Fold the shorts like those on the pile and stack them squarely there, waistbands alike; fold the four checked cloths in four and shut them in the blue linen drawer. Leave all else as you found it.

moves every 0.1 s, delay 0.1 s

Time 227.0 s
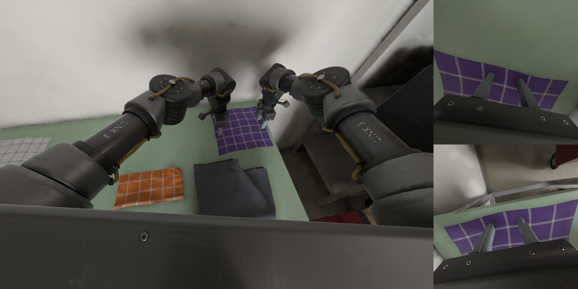C558 R565665386500600500519500402050e574568329 L507665374500600500481500598050e473573329 E503558

R500504499 L499504500
R500504500 L499504500
R500503500 L500504500
R500504500 L500503500
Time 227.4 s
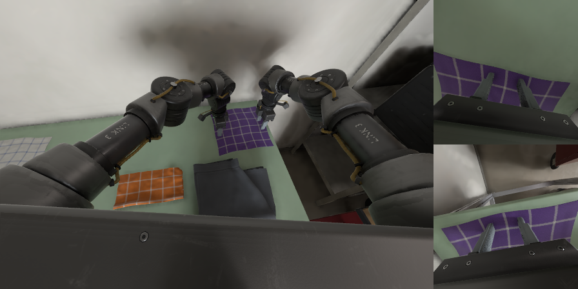C558 R565666386500600500519500402050e573569329 L507666374500600500481500598050e474574329 E503558

hold
hold
hold
R500504500500500500495 L500503500500500500494
hold
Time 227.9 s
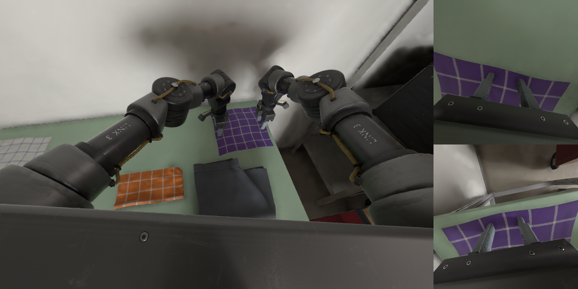C558 R565666386500600500519500402050e573570329 L507666375500600500481500598050e474574329 E503558

L500504500
hold
R500504500500500500494 L500504500500500500495
hold
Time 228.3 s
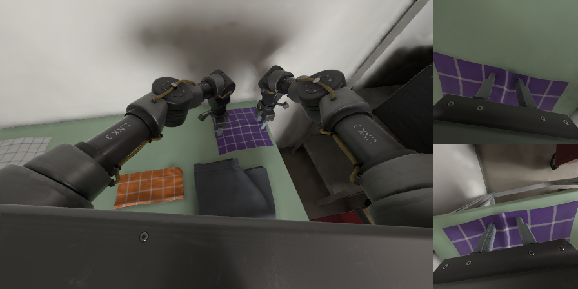C558 R565666386500600500519500402040e573570329 L507666375500600500481500598040e474574329 E503558

hold
hold
R500503501500500501495 L500503500499500500495
R500504501 L500504500
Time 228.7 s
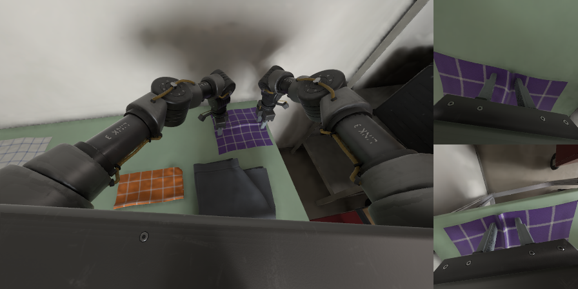C558 R565666386500600500519500402035e573570329 L507666375500600500481500598035e474574329 E503558

hold
L500504500500500500500
R500504501500500500495 L500504500500500500495
hold
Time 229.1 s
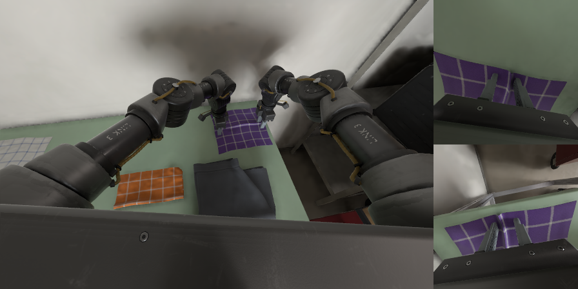C558 R565666386500600500519500402030e573570330 L507666375500600500481500598030e475574329 E503558

R501504500
hold
R501504501500500500495 L500504500500500500494
hold
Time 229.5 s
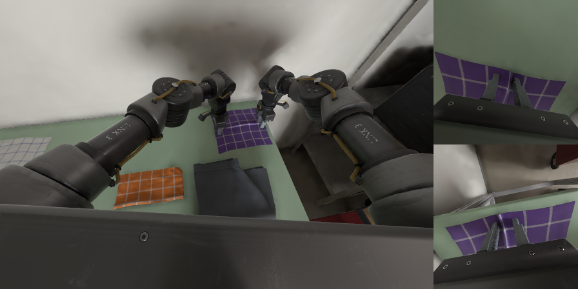C558 R565666386500600500519500402026e573570329 L507666375500600500481500598024e474574329 E503558

hold
hold
R501504501500500500494 L500504500499500500495
hold
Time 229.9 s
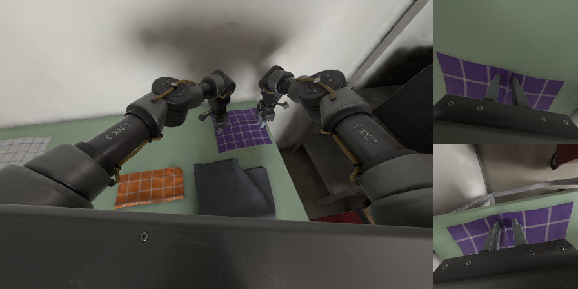C558 R565666386500600500519500402020e573570329 L507666375500600500481500598020e474574329 E503558

hold
hold
R501504500500500500495 L500504500500500500494
hold
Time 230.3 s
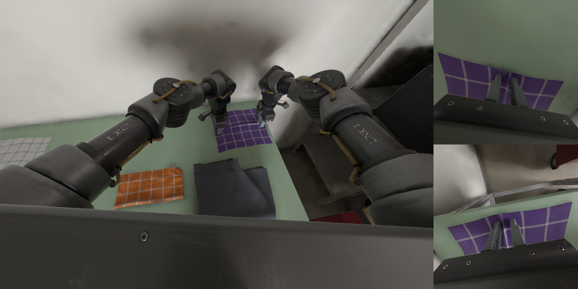C558 R565666386500600500520500402016e573570329 L507666375500600500481500598015e475574328 E503558

hold
hold
R501504501499500500492 L500504500500500500492
R501504501499500500492 L500504500500500500492
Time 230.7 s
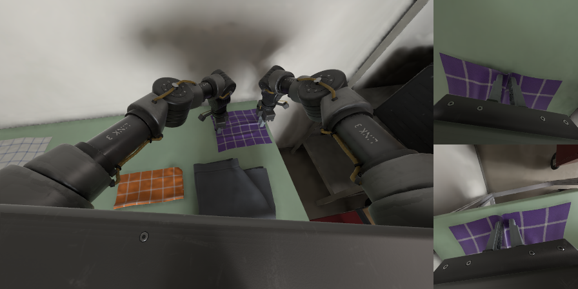C558 R565666386500600500520500402010e573570329 L507666375500600500481500598009e475574329 E503558

hold
R501504500500500500495
L500504499499500500500
hold
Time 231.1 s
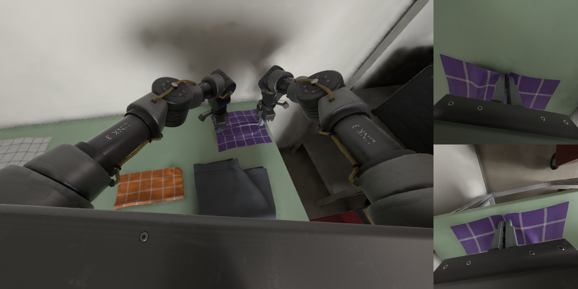C558 R565666386500600500520500402003e572570329 L507666375500600501480499598007e474574329 E503558

hold
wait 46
L499504499
hold
hold
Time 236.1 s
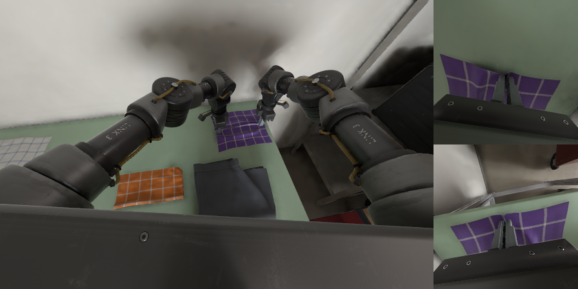C558 R565666386500600500520500402003e573570329 L507666375500600500480500598007e474574329 E503558

L499504499499500500508
L500504499
hold
L500504500500500500500
hold
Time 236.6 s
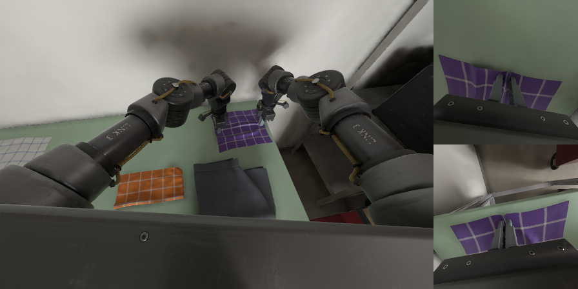C558 R565666386500600500520500402003e573570329 L507666375500600500481500598014e475574329 E503558

hold
L499503500500500500493
L499503500500500500493
L500503500499500500493
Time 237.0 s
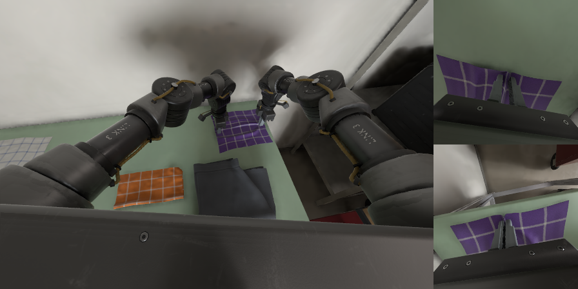C558 R565666386500600500520500402003e573570329 L507666375500600500480500598014e474574329 E503558

L500503500499500500495
hold
hold
hold
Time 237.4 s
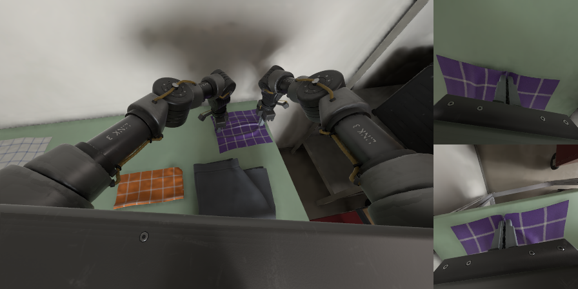C558 R565666386500600500520500402003e573570329 L507666375500600500481500598003e475574328 E503558

hold
hold
hold
hold
hold
L500504499
hold
L500503499
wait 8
L500504500
hold
L500503499
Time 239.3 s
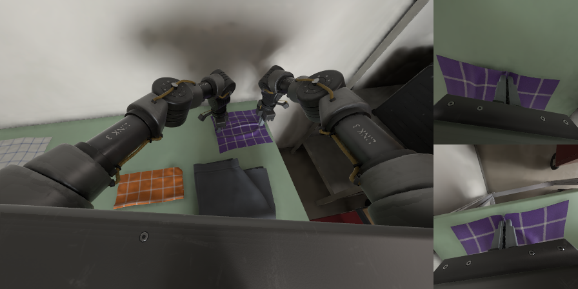C558 R565666386500600500520500402003e573570329 L507666375500600500481500598003e475574328 E503558

hold
hold
hold
hold
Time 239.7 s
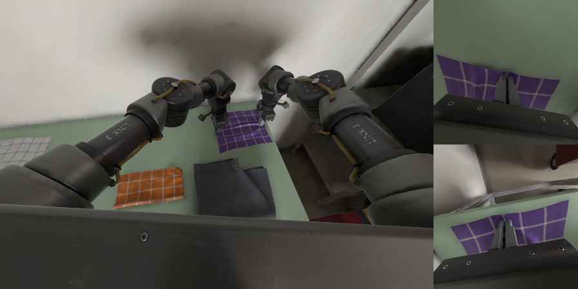C558 R565666386500600500520500402003e573570329 L507666375500600500480500598003e474574329 E503558

hold
hold
hold
L500504500
hold
L500503500
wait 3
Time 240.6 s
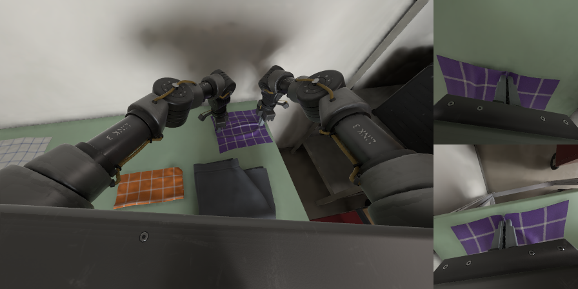C558 R565666386500600500520500402003e573570329 L507666375500600500481500598003e475574328 E503558

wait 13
L499503500
hold
L500503500
hold
L499503500
hold
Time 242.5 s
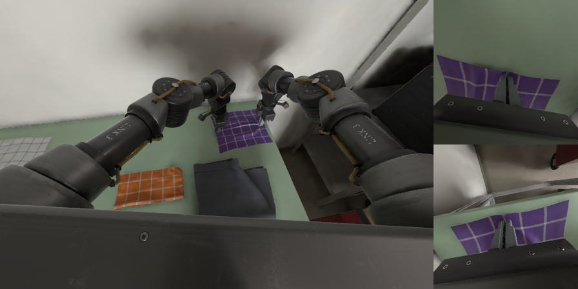C558 R565666386500600500520500402003e573570329 L507666375500600500481500598003e474574329 E503558

hold
R501497499 L500497500
R501490499 L500490500
R501483500 L500483500
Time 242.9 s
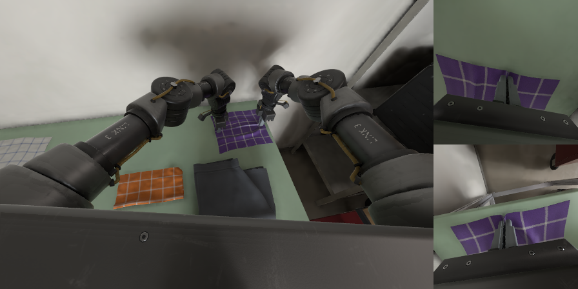C558 R565665386500600500520500402003e573569329 L507665374500600500480500598003e474574328 E503558

R500480499500501500500 L500479499
R499476499 L500477498
R499475498 L500476499501500501500e491479507
R499474498501500500500 L501473499502501501500e488474508
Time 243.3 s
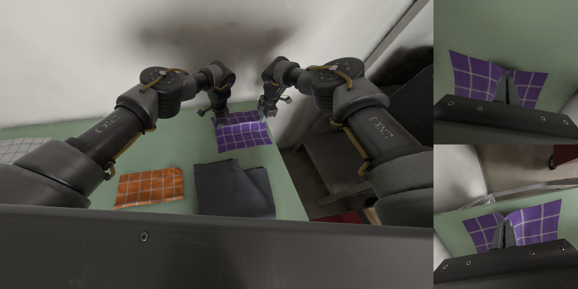C558 R565657386500600500519500402003e577563330 L507657374500600500480500598003e469569331 E503558

R500473497503501501500 L500472498503501501500e485471508
R500471495504501501500 L499471496503501500500e481472507
R499469494504501501500 L498470495504501500500e483470507
R498469492504501501500 L498470494504501501500e487467504
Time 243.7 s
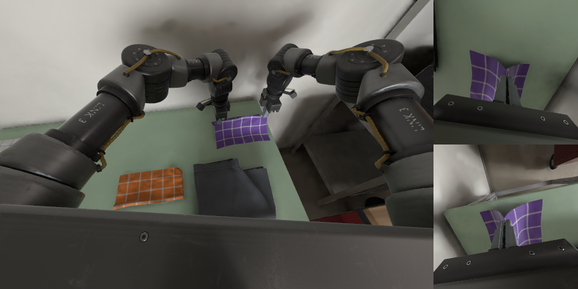C558 R565646384500600504518504402003e586553329 L507646373499600504482496598003e463558334 E503558

R498470491504501501500 L497471493504501501500e488467502
R498474488505502501500 L497474491504502501500
R498473488506503501500 L498473492505503501500e487472500
R497475486506503501500 L497475491506503501500e489471499
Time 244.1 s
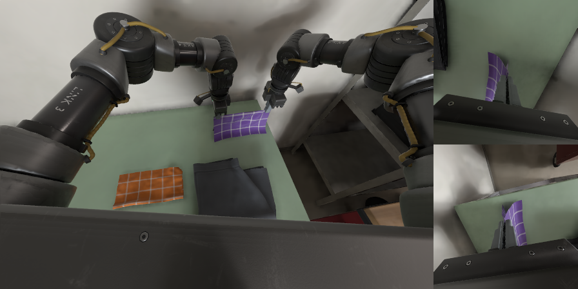C558 R564634380499599511516511402003e596544326 L506634370498599511484489598003e458545335 E503558

R496477485505503501500 L495477490506503501500e489475499
R495480484505503501500 L494480489505503501500e487480499
R495482483505503501500 L494482489505503501500e488484499
R495484483505502501500 L494483489505502500500e489483498
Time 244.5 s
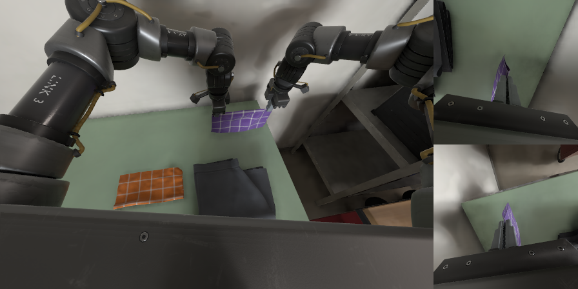C558 R562626375498598519512519402003e605539323 L504626367497598519488481598003e453536335 E503558

R495485483504502501500 L495484489504502500500e490485498
R495487485504502500500 L495487490504502501500e494485497
R496489487503502500500 L495490491503502501500e496486497
R497495492 L496495495
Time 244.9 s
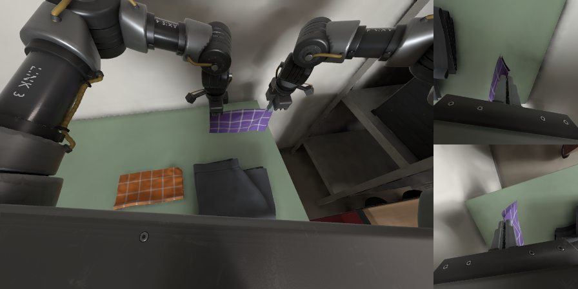C558 R560620368498597525509525404003e610534320 L502620363497597525491475596003e449530334 E503558

R499497497
R500500500500500500500 L500500500
hold
hold
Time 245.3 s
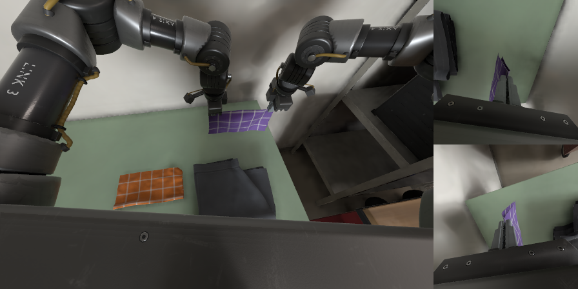C558 R560619367498597525508526404003e611533319 L501619362497597525492474596003e449527334 E503558

hold
hold
hold
hold
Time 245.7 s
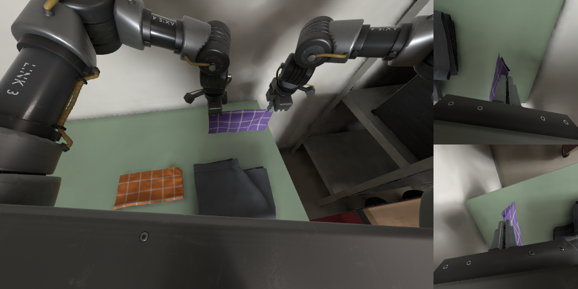C558 R560619367498597526508526404003e611534319 L501619362497597525492474596003e449527334 E503558

hold
hold
hold
hold
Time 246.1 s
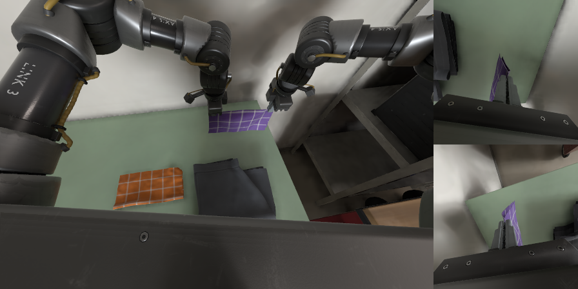C558 R560619367498597526508526404003e611534319 L501619362497597525492474596003e449528334 E503558

R493496497501502500500 L494496503501503500500
R487491495502505500500 L488491506502506500500
R481487493503508500500 L482487509503508500500
R479486493503509500500 L479486510504508499500
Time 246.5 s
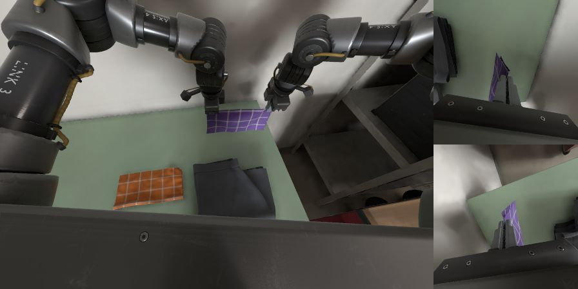C558 R557617366499596527504527404003e609533320 L498617363499596527497473596003e446526333 E503558

R480487493503508500500e480484504 L481487510503508499500
R484489494502506500500e481477501 L485489508502507500500
R490493496502504500500 L491492505
L496496502501502500500
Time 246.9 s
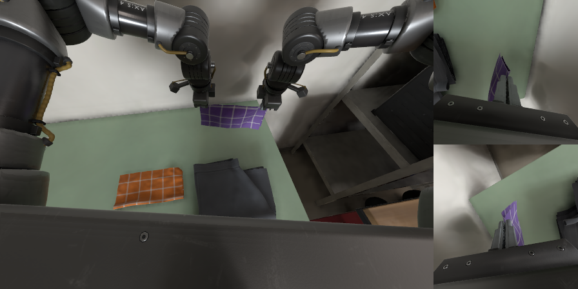C558 R550612363502595531494531405003e602526321 L492612367502595531506469595003e437523333 E503558

hold
hold
hold
hold
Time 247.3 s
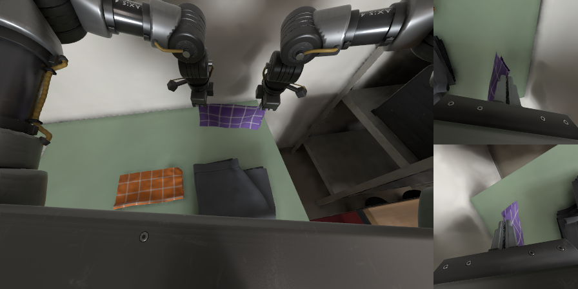C558 R549612363502595531493531405003e600525321 L491612367503595531507469595003e435522332 E503558

B499500501
B493500506
B482500514
B470499522
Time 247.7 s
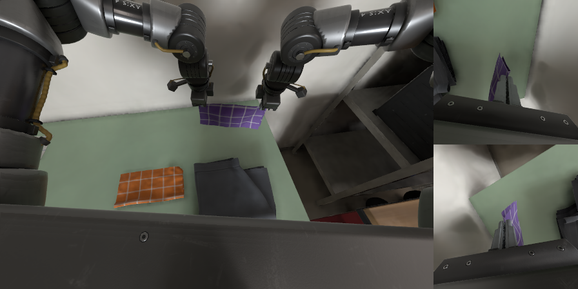C558 R549613363502595531493531405003e601525320 L491612367502595531507469595003e435522333 E503558

L498497495 B460499531
R497496495 B451498537
B444498542
B438497546
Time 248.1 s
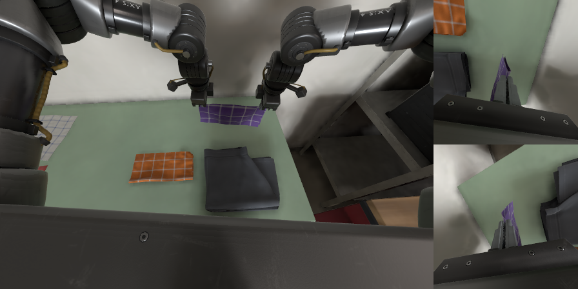C558 R549612363502595531494531405003e601525321 L491612367503595531507469595003e435522332 E503558

R501500500 L500500499 B435497548
B433497549
B435497548
B437497547
